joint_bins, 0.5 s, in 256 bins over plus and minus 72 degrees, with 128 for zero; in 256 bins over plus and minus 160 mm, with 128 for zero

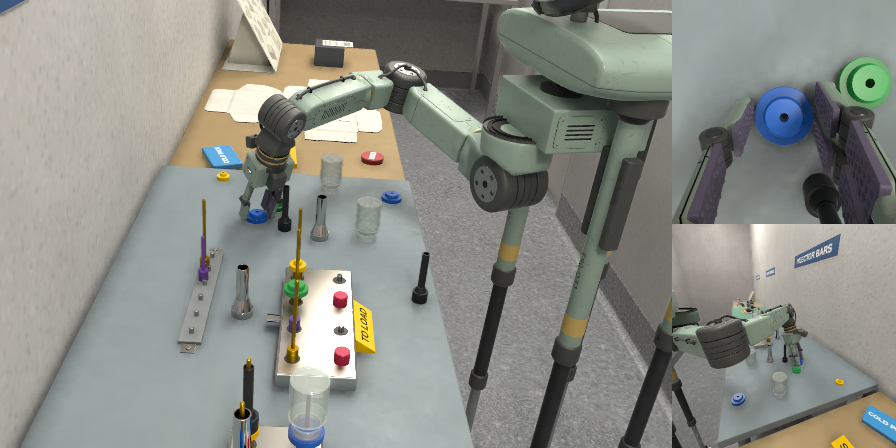R joints 78 101 -85 116 83 -96 -72, 668 -221 25, 12 -33 -93, -94 -34 0, 46. Torso joints 606. Base. Camera 883 1099 715, -25 -85 -47, -97 24 7

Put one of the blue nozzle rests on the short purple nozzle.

128 128 128 128 128 128 128 77 128 128 128 128
